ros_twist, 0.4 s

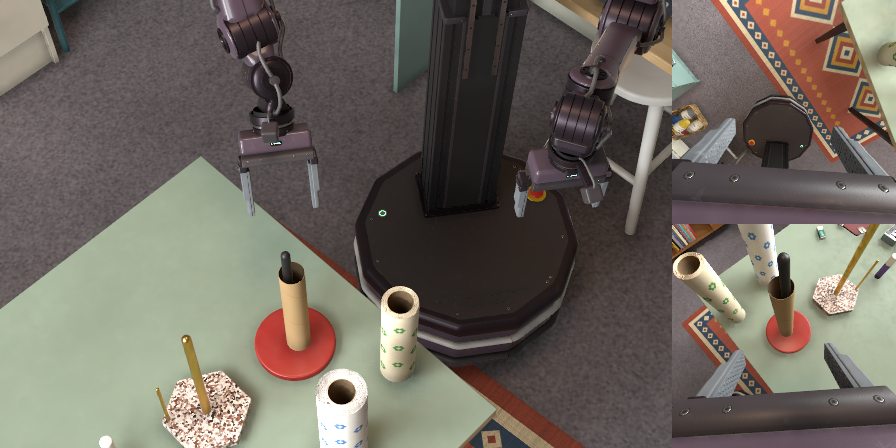R 375 -429 1020, 58 0 -82, 0 -100 0, 91. L 441 -4 1020, 0 0 -100, 0 -100 0, 110. Camera 1376 -456 2479, -54 6 -84, 14 99 -2

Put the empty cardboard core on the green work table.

right_twist: {linear: {x: 0.057, y: -0.004, z: -0.033}, angular: {x: 0.00, y: -0.72, z: 0.00}}
right_gripper: {position: 0.091}
left_twist: {linear: {x: 0.000, y: 0.000, z: 0.000}, angular: {x: 0.00, y: 0.00, z: 0.00}}
left_gripper: {position: 0.110}
